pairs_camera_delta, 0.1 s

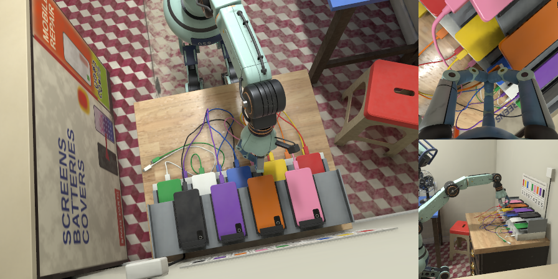R 129 58 933, 5 58 81, -84 46 -28, 0, tips 0 -8 133, 7 3 131, -6 5 134. Base. Camera 1054, -7 -28 -96

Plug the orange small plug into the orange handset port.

position x=+1 y=+2 z=-2 rotation rx=+0.9 ry=+1.8 rz=-1.4 grip=-1 thumb thumb_x=+0 thumb_y=+5 thumb_z=-4 index index_x=-4 index_y=-2 index_z=-2 middle middle_x=+7 middle_y=-6 middle_z=-6 | base forward=+0 left=+0 turn_left=+0.0
